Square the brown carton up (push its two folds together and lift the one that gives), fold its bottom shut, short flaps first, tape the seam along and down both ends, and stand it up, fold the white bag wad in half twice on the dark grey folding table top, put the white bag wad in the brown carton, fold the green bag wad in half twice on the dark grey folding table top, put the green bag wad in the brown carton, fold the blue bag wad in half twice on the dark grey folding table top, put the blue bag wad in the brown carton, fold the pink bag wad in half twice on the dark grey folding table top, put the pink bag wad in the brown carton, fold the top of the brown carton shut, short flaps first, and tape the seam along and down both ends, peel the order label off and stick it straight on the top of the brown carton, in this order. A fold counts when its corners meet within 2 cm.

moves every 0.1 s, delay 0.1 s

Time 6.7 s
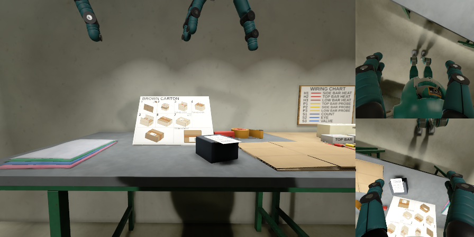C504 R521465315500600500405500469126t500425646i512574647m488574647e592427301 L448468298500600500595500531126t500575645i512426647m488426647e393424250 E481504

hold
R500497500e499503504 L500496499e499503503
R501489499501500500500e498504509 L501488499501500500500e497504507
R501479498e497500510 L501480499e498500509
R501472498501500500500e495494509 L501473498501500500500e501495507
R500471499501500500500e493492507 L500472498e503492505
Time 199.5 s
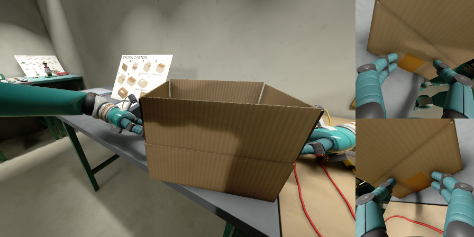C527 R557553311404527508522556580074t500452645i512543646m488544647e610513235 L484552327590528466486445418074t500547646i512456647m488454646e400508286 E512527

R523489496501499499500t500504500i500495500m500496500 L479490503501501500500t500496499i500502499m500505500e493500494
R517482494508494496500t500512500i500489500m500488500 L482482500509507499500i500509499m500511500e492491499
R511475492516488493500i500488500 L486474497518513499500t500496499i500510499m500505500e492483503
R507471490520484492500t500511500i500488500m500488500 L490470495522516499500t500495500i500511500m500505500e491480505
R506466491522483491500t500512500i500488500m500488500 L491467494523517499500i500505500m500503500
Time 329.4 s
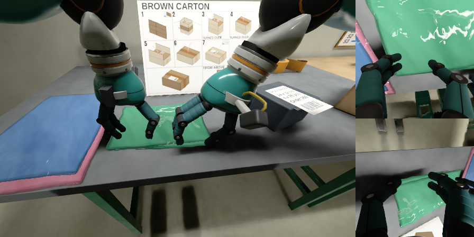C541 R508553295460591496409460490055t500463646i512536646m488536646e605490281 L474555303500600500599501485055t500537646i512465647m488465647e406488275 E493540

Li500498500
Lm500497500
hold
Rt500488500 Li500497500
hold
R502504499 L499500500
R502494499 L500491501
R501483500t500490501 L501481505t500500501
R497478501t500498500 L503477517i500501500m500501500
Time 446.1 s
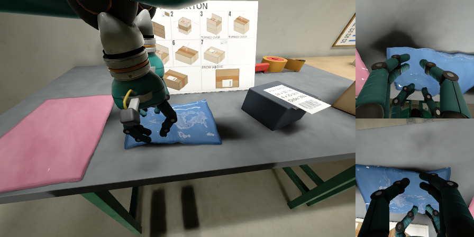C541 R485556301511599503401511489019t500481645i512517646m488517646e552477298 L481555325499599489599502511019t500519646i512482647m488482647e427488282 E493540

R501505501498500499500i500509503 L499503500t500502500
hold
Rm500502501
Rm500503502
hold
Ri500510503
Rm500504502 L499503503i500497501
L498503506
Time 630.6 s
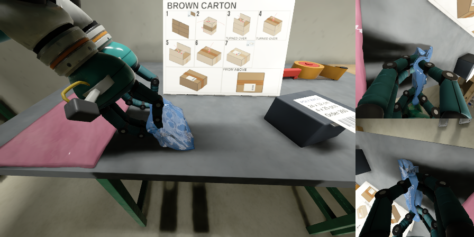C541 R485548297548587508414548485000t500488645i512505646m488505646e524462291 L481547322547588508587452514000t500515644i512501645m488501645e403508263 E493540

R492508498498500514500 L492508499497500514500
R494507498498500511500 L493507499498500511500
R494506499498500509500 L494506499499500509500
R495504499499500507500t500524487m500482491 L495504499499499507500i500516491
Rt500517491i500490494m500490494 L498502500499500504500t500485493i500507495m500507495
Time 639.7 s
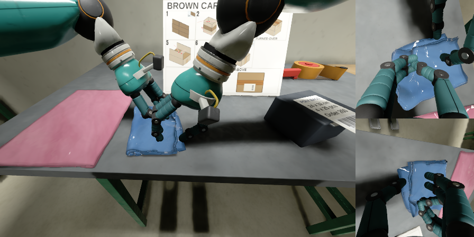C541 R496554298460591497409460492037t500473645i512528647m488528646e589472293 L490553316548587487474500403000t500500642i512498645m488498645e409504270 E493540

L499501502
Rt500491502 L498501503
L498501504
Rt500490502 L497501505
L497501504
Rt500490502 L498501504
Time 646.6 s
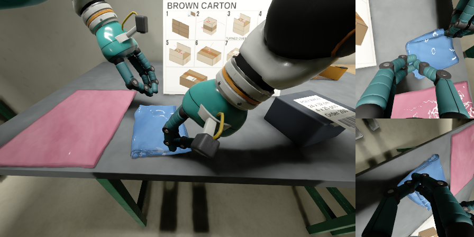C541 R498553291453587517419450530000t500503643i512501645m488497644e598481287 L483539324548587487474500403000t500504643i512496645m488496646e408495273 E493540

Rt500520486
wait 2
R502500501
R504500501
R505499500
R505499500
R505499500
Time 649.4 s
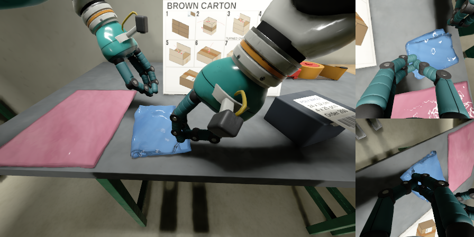C541 R502546292456588516417453531000t500498641i512502645m488497643e602476287 L483539324548587487474500403000t500504643i512496645m488496646e408495273 E493540

R489498506495500488500
R488500506495500488500
R488500506496500488500
R488500506496500488500
R488500506496500488500
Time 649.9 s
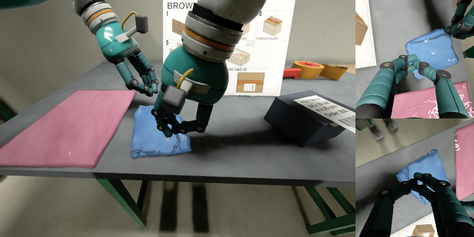C541 R497546294474596509410473533000t500497640i512506647m488497643e585469295 L483539324548587487474500403000t500504643i512496645m488496646e408495273 E493540

R491500505497500491500
R496500502i500499500
R499500500500500499500
hold
R500500500
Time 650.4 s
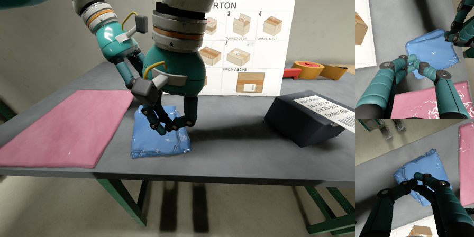C541 R494546296487599505407486534000t500497640i512506647m488497643e574468298 L483539324548587487474500403000t500504643i512496645m488496646e408495273 E493540

R499500500500499501500t500493503i500501500m500513505
R498500498501497504500t500485504i500509501m500520506
R498501497502495506500t500476504i500518501m500523505
R498501496502495507500t500474503i500518500m500529505
R497501496501495507500t500485501m500518502
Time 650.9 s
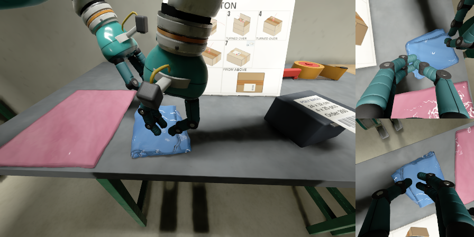C541 R493546295480598506407480529017t500481644i512517648m488514647e576469297 L483539324548587487474500403000t500504643i512496645m488496646e408495273 E493540

R497501497501495507500t500495500i500505499m500510500
R497501497502495507500t500500501i500501500m500503500
R498501496502495506500m500500499
R498502496501495506500t500502501
R497502497501494507500m500499499
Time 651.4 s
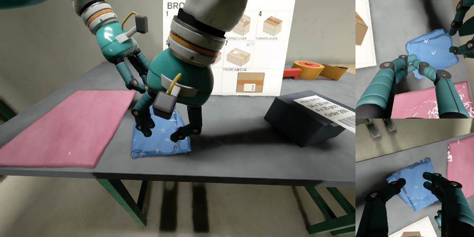C541 R491547293468595506408467520035t500473645i512524647m488526647e582471296 L483539324548587487474500403000t500504643i512496645m488496646e408495273 E493540

R498503498502495506500t500502500i500499500m500499500
R499504497501497504500m500499500
R500506497500498503500m500499500
R502508498t500501500m500499500
R504507499
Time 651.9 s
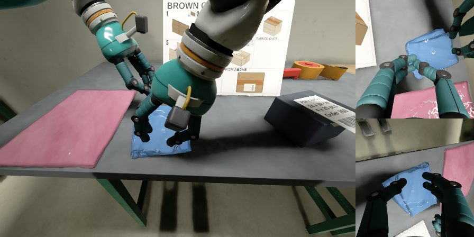C541 R490549292460591505410459513032t500475645i512524647m488525647e586475294 L483539324548587487474500403000t500504643i512496645m488496646e408495273 E493540

R505504499m500498499
R506502497m500499500
R506501497m500499500
R506501498
R505502498
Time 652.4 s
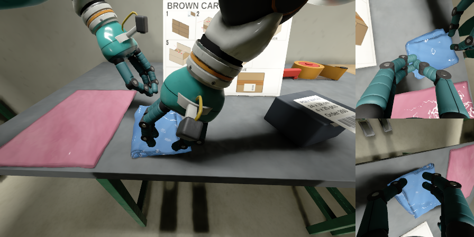C541 R493551291459591505410459513031t500475645i512524647m488523647e589476293 L483539324548587487474500403000t500504643i512496645m488496646e408495273 E493540

R503503499
R501504499
R501505500
R501505500e498500501
R500504500 L502501500500498502500t500502501i500498501m500498501
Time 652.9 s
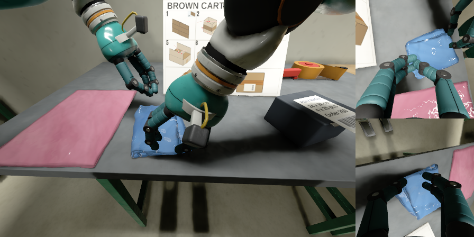C541 R494553290459591505410459513031t500475645i512524647m488523647e590477292 L483539324548587487474500403000t500504643i512496645m488496646e408495273 E493540

L506502500500496506500t500510502i500491501m500491501
L510502500501494508500t500519502i500484501m500483501
L511504499501493509500t500519502i500483501m500482501
R500498500 L510504499501493509500t500512500
R500493500 L510504499501493509500m500494500
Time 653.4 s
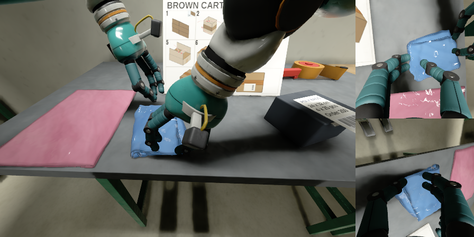C541 R494553290459591505410459513031t500475645i512524647m488523647e590477293 L486540324538592492484498401024t500522646i512481647m488480647e411493275 E493540

R501490500 L510504499501493510500
R501491501 L510504499501494510500
R502493503 L510504500501494509500
R504496505 L510504500501493509500t500499501
R506499506 L510504499501493509500
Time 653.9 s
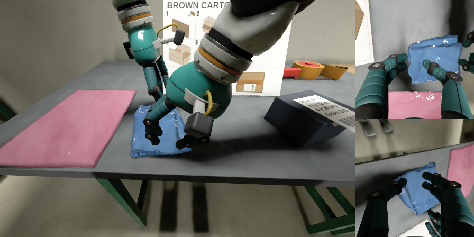C541 R495549291460591505410459513031t500475645i512524647m488523647e591474293 L491543324522598498497499400031t500525645i512477647m488477647e419491279 E493540

R507501507 L511504499501493509500
R508502508 L508503500501495507500
R508502509 L503501500500498504500
R506501507 L501500500500499501500
L500500500
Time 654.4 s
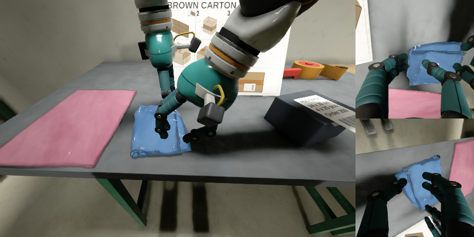C541 R499549295459591505410459513031t500475645i512524647m488523647e594472291 L495544323510599501505500400030t500524646i512477647m488477647e427489282 E493540

hold
hold
R500502501 L500503501500501502500t500497499i500503499m500502499
R500504503 L499505501500501504500t500493498i500506499m500505499
R500506503 L499506501499501505500t500497499i500503499m500502499
R499506503 L499506502499502505500t500494498i500505499m500505499
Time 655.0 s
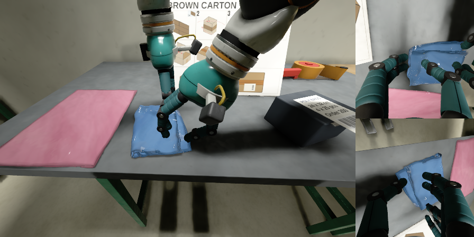C541 R499550296459591505410459513031t500475645i512524647m488523647e595473291 L495545324508600501505500400025t500521645i512479646m488478646e428489282 E493540

R499505502 L500506502500502504500t500502501i500499501m500500501
R500504501 L500505501500501504500i500498501
R500504500 L500506501
R500505500 L499507501
R500505500 L499507500e500500500
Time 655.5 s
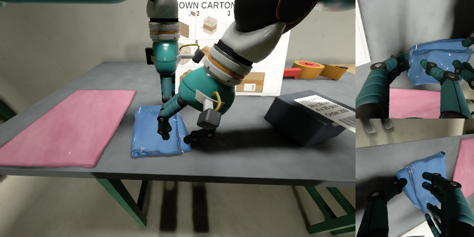C541 R499553297460591505410459513031t500475645i512524647m488523647e594474291 L494548324500600500503500400023t500521645i512480647m488480647e432489283 E493540

R500504500 L500507500
R500503500 L500506500
Rt500500501 L500507499
L500504500
hold
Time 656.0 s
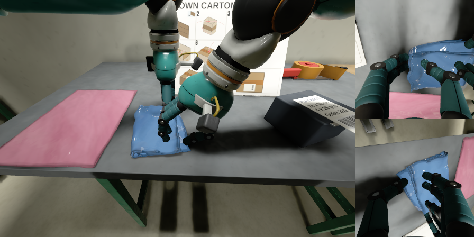C541 R499555297460591505410459513028t500478644i512524647m488523647e594475291 L494552324500600500503500400024t500521645i512480647m488480647e433490282 E493540

Rt500497502
Lt500501500
Rt500496502
R500503500t500495501
R500504500 Lt500496500i500505500m500505500
Rt500494501 L500500501t500495500i500506500m500506500
Lt500495500i500506500m500506500
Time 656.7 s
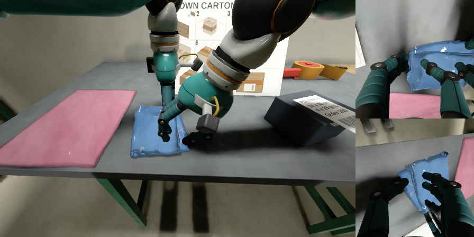C541 R499555297460591505410459513027t500479645i512524647m488523647e594476291 L494553324500600500503500400021t500520645i512482647m488482647e433490282 E493540

Rt500493502 Lt500495500i500506500m500506500
Rt500492502 Lt500495500i500506500m500506500
Lt500495500i500506500m500506500
Rt500491502 Lt500494499i500506499m500506499
Lt500494499i500507499m500507499
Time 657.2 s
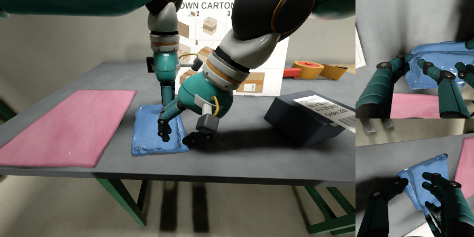C541 R499555297460591505410459513028t500478645i512524647m488523647e594476291 L494553324500600500503500400007t500514646i512490647m488490647e433490282 E493540

Rt500491502 Lt500494499m500507499
Lt500495500i500506500
Rt500491503 Lt500499499i500506499m500506499
Rt500490503 Lt500497499i500502499m500503499
Lt500487494i500509495m500510495
Rt500490502 Lt500477489i500516492m500516492
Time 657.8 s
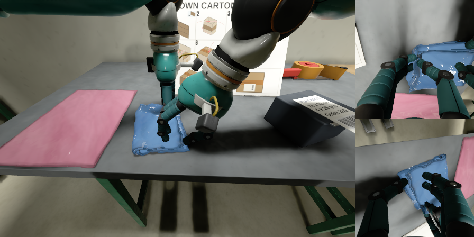C541 R499554297459591506410459513029t500477645i512524647m488523647e594475291 L494553324500600500503500400001t500513646i512495647m488495647e433490282 E493540

Lt500471483i500521488m500521488
hold
Rt500490502 L500500501i500520489
hold
Lt500473485
L500500501
hold
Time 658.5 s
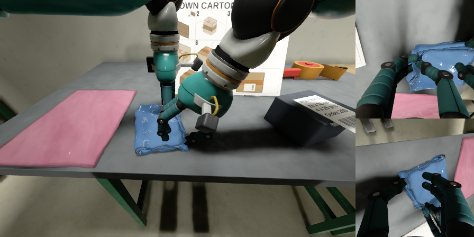C541 R499554297459591506410459513030t500476645i512524647m488523647e594475291 L494552325500600500503500400000t500510645i512497646m488496646e433490282 E493540

Rt500490503 Lt500474485
L500500501
hold
Rt500489502
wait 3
L500500501
Rt500490502 L500498501
L500497502
L500496502
L500496501
L500496501
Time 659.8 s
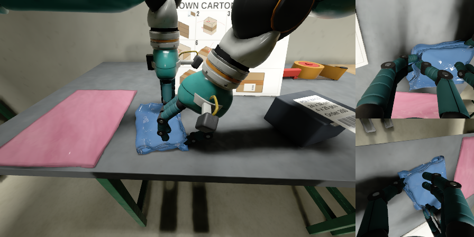C541 R499554297459591506410459512030t500476645i512524647m488523647e594475291 L494551325500600500503500400000t500509645i512497646m488496646e433489283 E493540

Rt500491502 L500497501
hold
hold
hold
L501501499
L502501497
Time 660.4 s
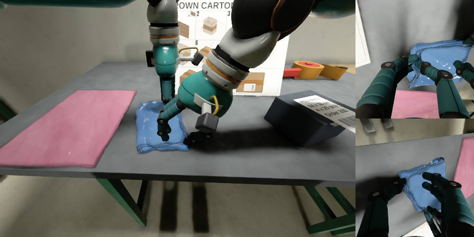C541 R499554297459591506410459513030t500476645i512524647m488523647e594475291 L494550325500600500503500400000t500509645i512497646m488496646e433489283 E493540

Rt500492502 L503502496
L502502497
L502502497
L502502497
L502502497
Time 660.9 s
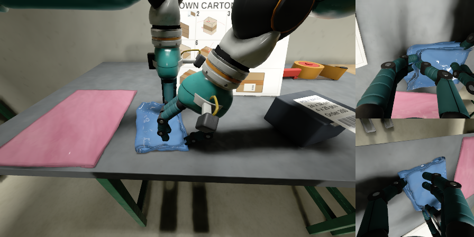C541 R499554297459591506410459513030t500476645i512524647m488523647e594475291 L495551323500600500503500400000t500509645i512497646m488496646e433489283 E493540

L502501497
hold
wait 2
Rt500492502 L501501500
L502501500
L503501501
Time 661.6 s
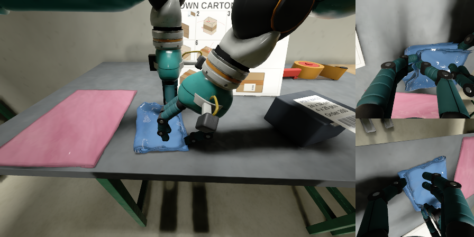C541 R499554297459591506410459513030t500476645i512524647m488523647e594475291 L496551322500600500503500400000t500509645i512497646m488496646e433490282 E493540

Rt500493502 L503500501i500518490m500520489
L502500502t500483490i500510494m500512493
Lt500499497i500495499m500497498
L500501503t500510500i500485501m500487500
L500501503t500512501i500484501m500485501
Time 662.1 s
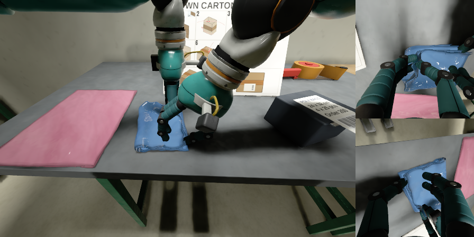C541 R499554297460591506410459513029t500477645i512524647m488523647e594475291 L497551323500600500503500400000t500509644i512496646m488495646e434490283 E493540

L500500503t500512502i500486501m500487501
L499500503t500505501i500494500m500492501
L499500503i500499500m500497500
L500500503t500499500m500500501
Lm500501500
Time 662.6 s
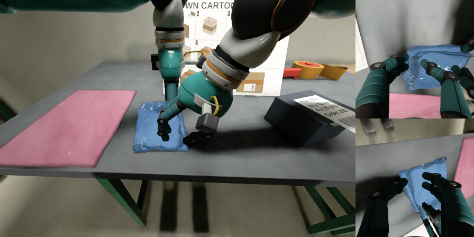C541 R499554297460591506410459513029t500477645i512524647m488523647e594475291 L497551324500600500503500400024t500521645i512480646m488480647e435490283 E493540

L500501502
L500501502
L500500501
L500495500
L500491500
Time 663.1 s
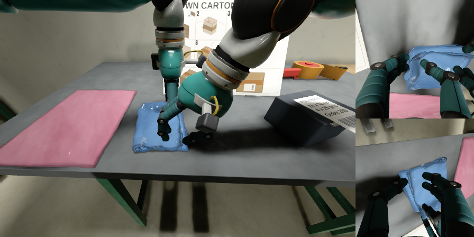C541 R499554297460591506410459513029t500477645i512524647m488523647e594475291 L497551325500600500503500400022t500520645i512481646m488481647e435489283 E493540

L500489500
L500488500
L499486499
R501504499 L497484497
R501502499 L496483496
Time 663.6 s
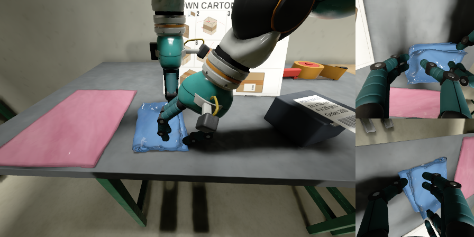C541 R499554297459591506410459513029t500477645i512524647m488523647e594475291 L497545325500600500503500400022t500520645i512481646m488481647e434487283 E493540

R501500499 L497484496
R501498499500500500500t500493501 L498490498
R501497500
R500496500
R499494501t500499500
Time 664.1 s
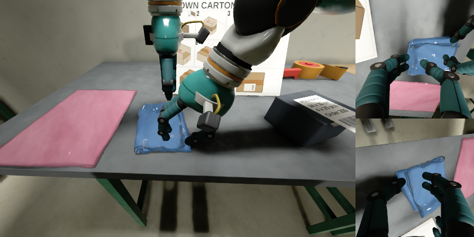C541 R499553297460591506409459513035t500471646i512524647m488523647e594475291 L495539323500600500503500400022t500520645i512481646m488481647e432484284 E493540

R499490503t500504500
R499486506t500506499
R498484508
R498485508
R498491505
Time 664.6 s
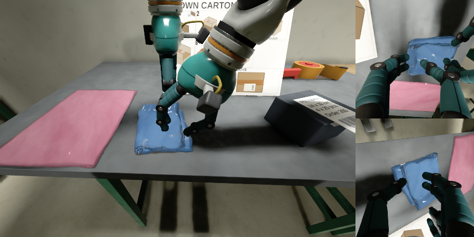C541 R499547299460591506410459513031t500475646i512524647m488523647e594471291 L495538323500600500503500400022t500520645i512481646m488481647e432484284 E493540

hold
hold
hold
R497503493e496499501 L489491501
R494505487 L477481501
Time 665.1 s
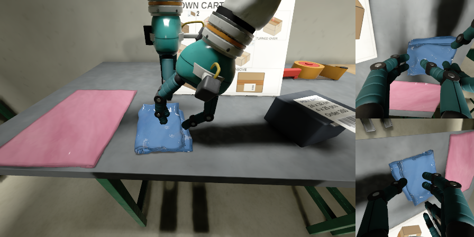C541 R498545301460591506410459513031t500476645i512524647m488523647e594469292 L495539323500600500503500400022t500520645i512481646m488481647e432484284 E493540

R492506486 L471477501
R494508487 L471479500t500505500i500495500m500496500e475487497
R498508490 L471480498t500513500i500487500m500488500e474487496
R501508494 L470482496500501500500t500516500i500484500m500484500
R503508496 L468486492
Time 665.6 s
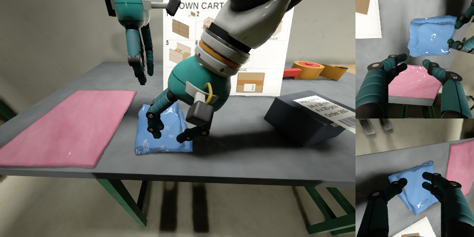C541 R496549294460591506410459513030t500476645i512524647m488523647e591472292 L479527323500600500503500400037t500528646i512474647m488474647e419478282 E493540

R503506497 L466487490499502500500
R503506498 L465488489
R503506499 L465489489500502501500
R503506499 L465489489500502501500
R502505499 L466488489499502500500
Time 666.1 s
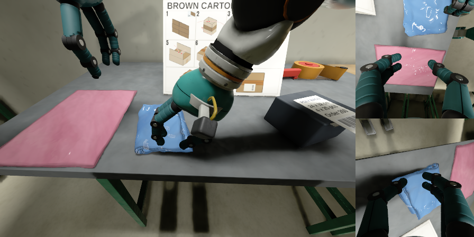C541 R497552293460591505410459513030t500476645i512524647m488523647e592475292 L461520318500600501499501400055t500537645i512465646m488464647e402475276 E493540

L466489489499502500500
L465489489
L465489489500501500500
R500499500 L467489490499502500500
R500496500 L480493493
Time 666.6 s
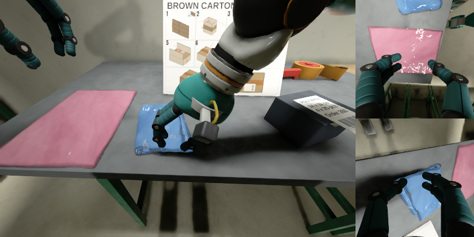C541 R497553292460591506410459513030t500476645i512524647m488523647e593475291 L442514312500600501496501400055t500537645i512465646m488464647e387472266 E493540

R500493500
R500491501 L501501500500500500500
R499490502
R496488503 L500500500
R493486506t500496500i500504500m500504500
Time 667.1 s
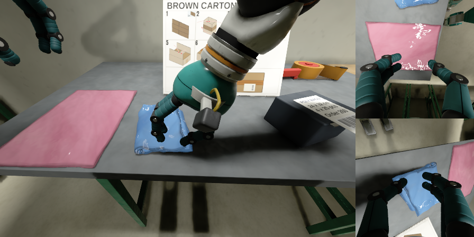C541 R497549293460591506410459513030t500476645i512524647m488523647e593473292 L438513311500600500495500400055t500537645i512465646m488464647e384470263 E493540

R489486509500498497500t500495500m500505500
R487488510500497493500t500496500
R484490511500495489500
R482492511500494486500
R482493511500493484500
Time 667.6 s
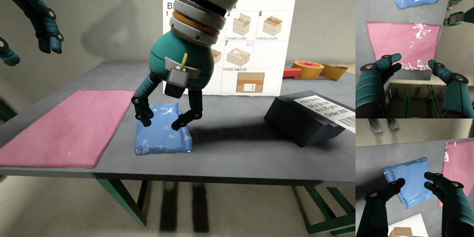C541 R491542298471596503405471507039t500471646i512527647m488528647e583467296 L438512311500600500495500400055t500537645i512465646m488464647e384470263 E493540

R482494512500493484500
R481494512500493485500
R481494512500493485500e451489501
R482494512500493484500 Le499497500
R483494510500494485500
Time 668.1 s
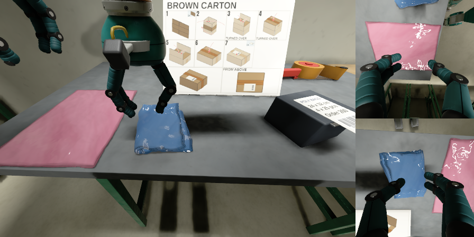C541 R481539305500600501400500494039t500471646i512527647m488528647e557460299 L438512311500600500495500400055t500537645i512465646m488464647e384470263 E493540

R489496506500496491500
hold
hold
hold
R499514502501501500500
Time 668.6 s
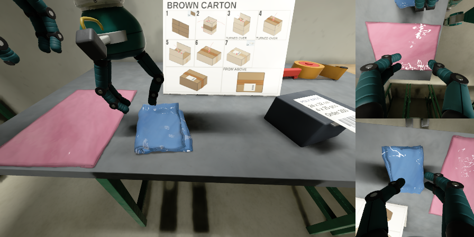C541 R478538307511599500401511489039t500471646i512527647m488528647e544459298 L438512311500600500495500400055t500537645i512465646m488464647e384469263 E493540

R498529504501502500500
R498535505500503500500
R499532505
R499524503500501501500
R500515501
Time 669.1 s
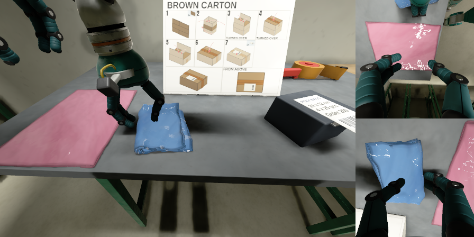C541 R477552309511599500401511492039t500471646i512527647m488528647e542468297 L438512311500600500495500400055t500537645i512465646m488464647e384469263 E493540

R500509500
R500508499
hold
R500502500i500501500
Re498497499
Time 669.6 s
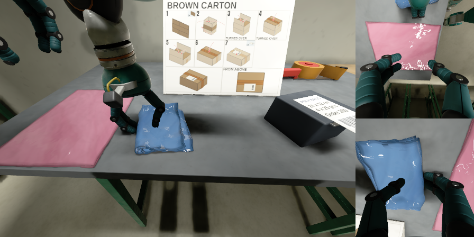C541 R477556309510600501401510493039t500471646i512527647m488528647e541471297 L438512311500600500495500400055t500537645i512465646m488464647e384469263 E493540

Ri500502500
Rm500501500
hold
Ri500503500
R501502500
R501503500t500504500i500497501m500497501
R502503500500500500500t500505500m500496501
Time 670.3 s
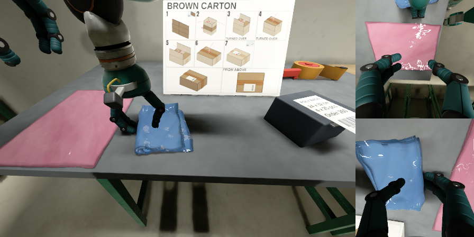C541 R477556309510600501401510493039t500471646i512527646m488527646e541471297 L438513311500600500495500400055t500537645i512465646m488464647e384469263 E493540

Rt500505500i500496501
R504503500t500505500i500495500m500495500
R504503501t500505500i500495500m500494500
R504503501t500505500i500495500
R504502500t500505500i500495500m500495500
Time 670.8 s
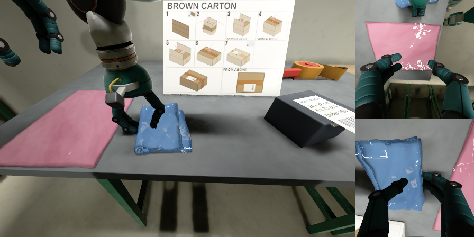C541 R478556309509600501401509493028t500477646i512523647m488523647e542471297 L438513311500600500495500400055t500537645i512465646m488464647e384469263 E493540

R504503500t500506500i500495500m500495500
R504503500t500506500i500495500m500494500
Rt500506500i500494500
R504503500t500506500i500494500m500494500
R504503501t500501499i500493499m500493499
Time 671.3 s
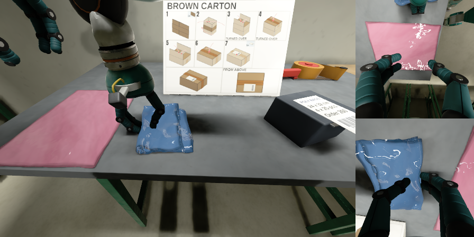C541 R479556309509600501401509493018t500483646i512518647m488519647e543471297 L438513311500600500495500400055t500537645i512465646m488464647e384469263 E493540

R504503501i500493499m500493499
Ri500493499m500493499
R503502500i500494500m500494500
R503502500i500494500m500494500
R503502500i500494500m500494500
